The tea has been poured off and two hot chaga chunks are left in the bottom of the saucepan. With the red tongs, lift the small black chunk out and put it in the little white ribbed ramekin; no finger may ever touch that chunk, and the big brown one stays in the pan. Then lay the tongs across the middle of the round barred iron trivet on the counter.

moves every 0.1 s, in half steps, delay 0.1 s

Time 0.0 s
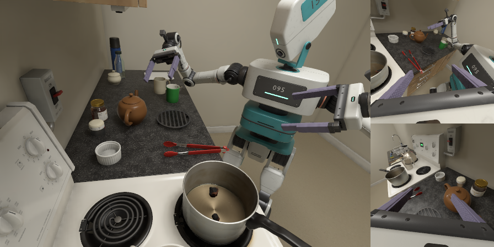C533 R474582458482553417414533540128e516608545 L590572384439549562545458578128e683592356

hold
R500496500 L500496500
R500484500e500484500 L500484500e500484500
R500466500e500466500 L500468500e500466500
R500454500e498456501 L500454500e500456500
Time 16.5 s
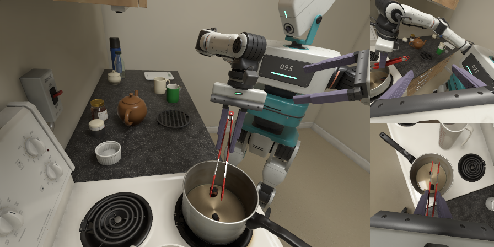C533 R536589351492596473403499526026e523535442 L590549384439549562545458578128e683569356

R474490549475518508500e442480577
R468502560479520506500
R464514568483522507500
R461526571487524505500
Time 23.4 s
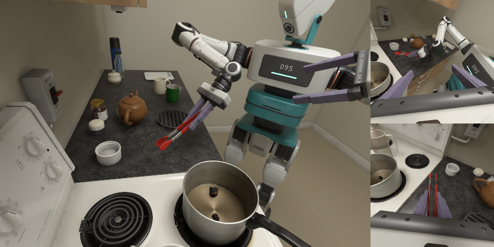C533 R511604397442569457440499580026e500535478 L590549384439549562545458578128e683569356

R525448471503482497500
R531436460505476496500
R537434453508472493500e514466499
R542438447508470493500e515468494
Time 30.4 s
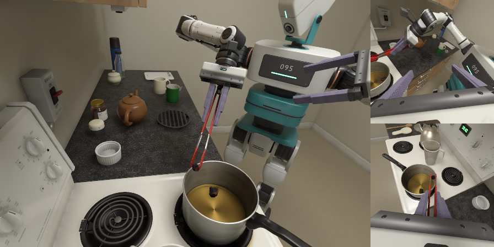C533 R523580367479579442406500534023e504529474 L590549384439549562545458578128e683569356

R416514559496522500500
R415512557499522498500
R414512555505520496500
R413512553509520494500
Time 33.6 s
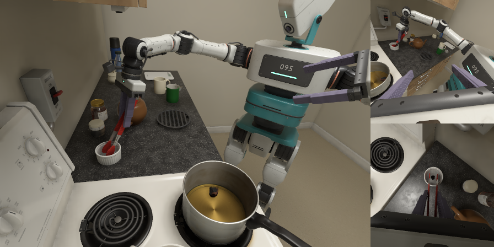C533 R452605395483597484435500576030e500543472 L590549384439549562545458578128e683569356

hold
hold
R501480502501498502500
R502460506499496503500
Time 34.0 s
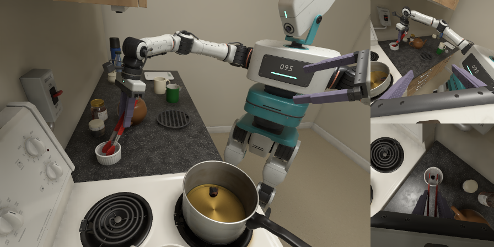C533 R452605395483597484435500576030e500543472 L590549384439549562545458578128e683569356

R515446518494496507500
R528442534489496511500
R541452549486494514500
R549468558484492515500e486496624
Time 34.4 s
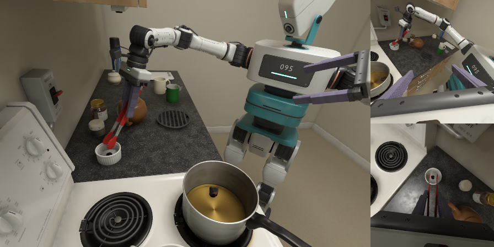C533 R455595399478595480432500574030e498539482 L590549383439549562545457578128e683569356

R552488566482488515500e493514630
R550504573482484514500e501532629
R550512577483482511500e511550627
R552514578485482510500
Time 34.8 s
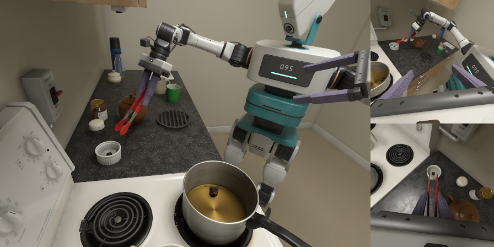C533 R466591413468588465426500567030e497542511 L590549384439549562545457578128e683569356

R550514579485482510500
R547516581487480510500
R545518581490478508500
R546520583493478505500
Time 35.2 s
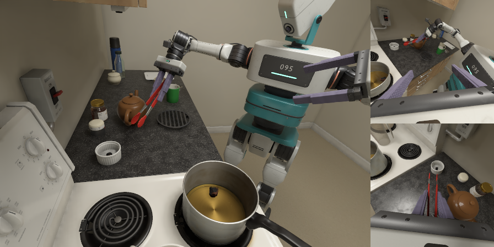C533 R477593428467581452418501558030e505557537 L590549384439549562545457578128e683569356

R546518583497478503500e580572583
R543520582500478500500e583572570
R540528568504478499500
R533534551506482498500
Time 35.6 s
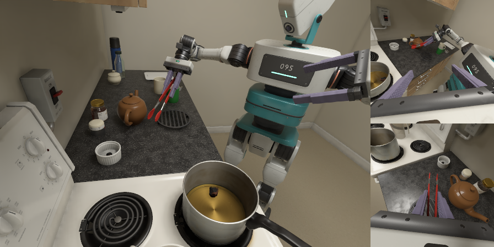C533 R488597448473577442409500542030e523573556 L590549384439549562545458578128e683569356

R523534532507486497500
R513528516507492497500
R505516507
R501506502
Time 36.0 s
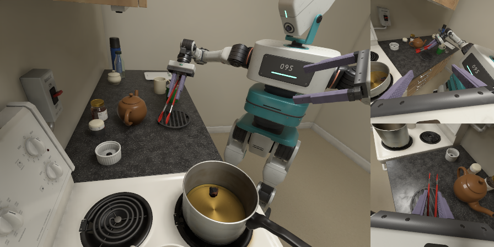C533 R494604456481580443405500532030e531576561 L590549384439549562545458578128e683569356

hold
hold
R503518503e510510505
R505540507500498500500e521514511
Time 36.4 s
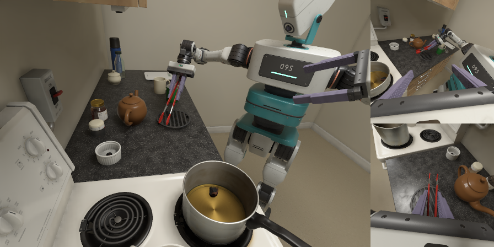C533 R494605456481580443405500532030e531576561 L590549384439549562545458578128e683569356

R506558510e532514515
R510572513e540512519
R508570516e541512518
R507564519e536510514
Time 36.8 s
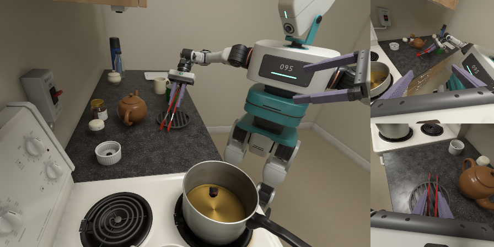C533 R495617458481580443405500531030e538579564 L590549384439549562545458578128e683569356

R505548513e523504508
R502532506499500498535e512504504
R501518502
R500508500500500500500
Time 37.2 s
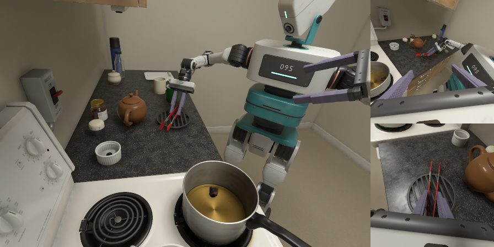C533 R497629461482580443405500531030e543581566 L590549384439549562545458578128e683569356

hold
hold
hold
hold
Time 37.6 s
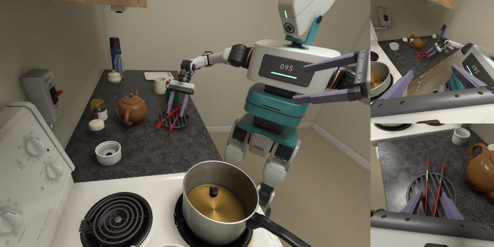C533 R497630461482580443405500531065e543581566 L590549384439549562545458578128e683569356

hold
hold
R500484500500500500510
R499464503500500500540
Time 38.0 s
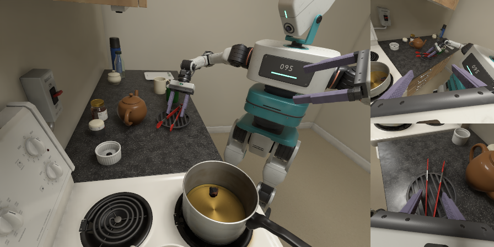C533 R497630461482580443405500531065e543581566 L590549384439549562545458578128e683569356

R504444509500500500540e503498501
R507430519500502500540e510502503
R510426531500502500529e517504506
R513426538e520504507
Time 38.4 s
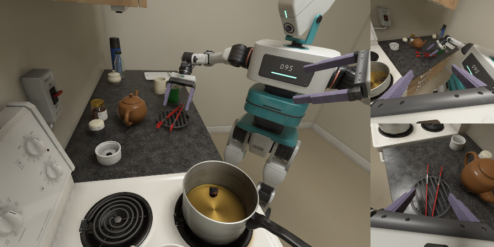C533 R497618463481580443405500531117e544580566 L590549384439549562545458578128e683569356

R510434537e515504505
R510446531e510502503
R507462523e504502500
R504474516
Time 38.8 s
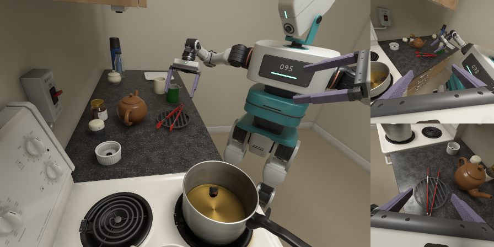C533 R500603471481580443405500532128e548581568 L590549384439549562545458578128e683569356

R502486506
R501496502
hold
hold
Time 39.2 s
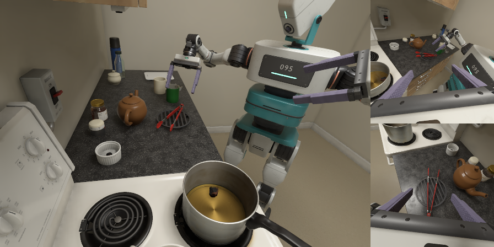C533 R501600473481580443405500532128e548581568 L590549384439549562545458578128e683569356

hold
hold
R499502498
hold
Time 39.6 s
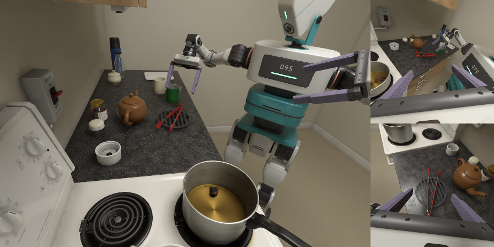C533 R500600473481580443405500532128e548581568 L590549384439549562545458578128e683569356

hold
hold
hold
hold
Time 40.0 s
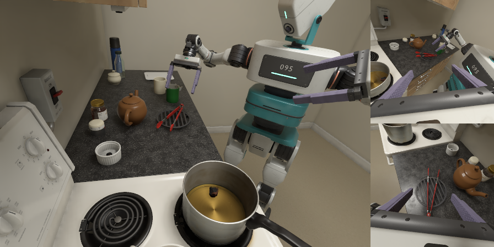C533 R500600473481580443405500532128e548581568 L590549384439549562545458578128e683569356

hold
hold
hold
hold
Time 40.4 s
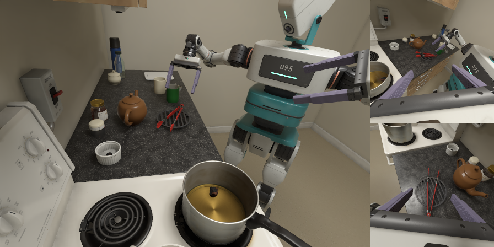C533 R500600473481580443405500532128e548581568 L590549384439549562545458578128e683569356

hold
hold
hold
hold
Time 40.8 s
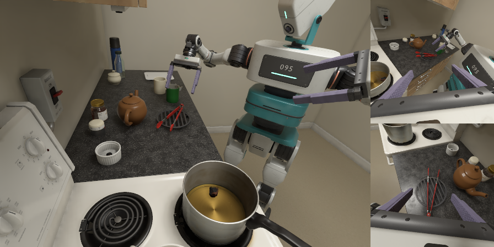C533 R500600473481580443405500532128e548581568 L590549384439549562545458578128e683569356

hold
hold
hold
hold
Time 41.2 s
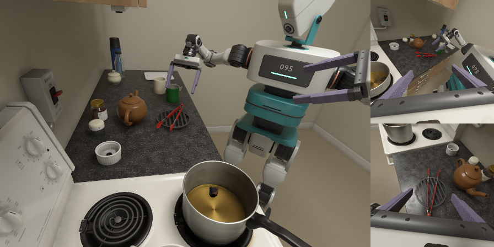C533 R500600473481580443405500532128e548581568 L590549384439549562545458578128e683569356

done
